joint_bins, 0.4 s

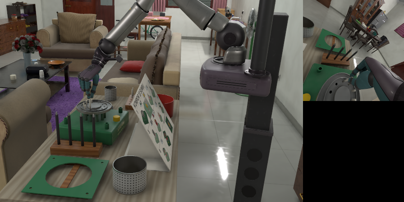R joints -3 59 3 79 -121 -41 66, 623 170 197, 3 5 -100, 32 95 6, 0, tips 16 38 125, 17 55 126, 6 44 65, -10 42 57, -22 42 52. Torso joints 858. Base. Camera -37 1343 666, 29 -89 -35, -95 -31 3

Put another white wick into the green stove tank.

130 143 131 123 134 134 116 0 128 128 128 128 128 128 128 128 128 128 128 128 128 128 128 128 128 128 128
